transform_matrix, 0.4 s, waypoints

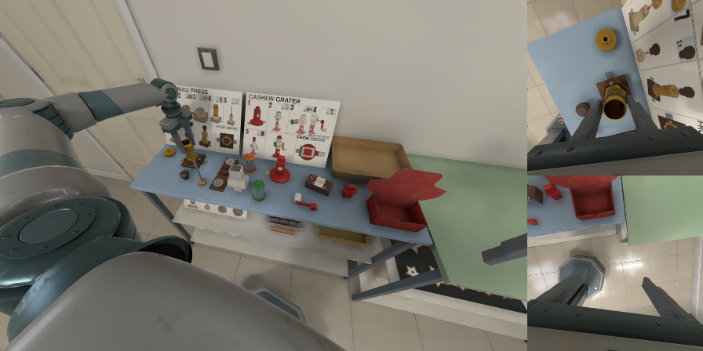R 416 -369 282, 0 0 -100, 0 -100 0, 128. L 506 650 97, 0 0 -100, 99 11 0, 56. Base. Head 29 50. Camera 122 38 641, 56 31 -77, 48 -88 0
right matrix: 1.000 0.000 -0.002 0.416 0.000 -1.000 -0.002 -0.369 -0.002 0.002 -1.000 0.282; gripper: 0.128
left matrix: -0.108 0.994 -0.003 0.506 0.994 0.108 -0.001 0.650 -0.001 -0.003 -1.000 0.097; gripper: 0.056
base: 0.000 0.000 0.000
head: 0.499 0.871

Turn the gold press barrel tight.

right matrix: 1.000 0.000 -0.001 0.416 0.000 -1.000 -0.001 -0.369 -0.001 0.001 -1.000 0.282
left matrix: -0.885 0.465 0.000 0.506 0.465 0.885 -0.002 0.649 -0.001 -0.001 -1.000 0.098
